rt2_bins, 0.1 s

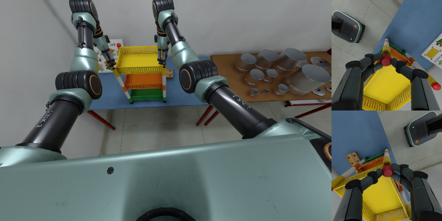R 665 -56 455, -2 0 -100, -92 40 1, 17, tips 0 -17 144, 12 17 146, -12 17 145. L 687 252 456, -1 1 -100, 89 46 0, 16, tips 0 17 144, 12 -17 146, -12 -16 145. Base. Camera 119 -6 900, 45 -5 -89, -11 -99 0

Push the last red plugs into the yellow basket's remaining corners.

0 128 129 124 128 128 128 251 128 128 128 128 128 128 128 128 128 127 127 124 128 128 128 251 128 128 128 128 128 128 128 128 128 128 128 128
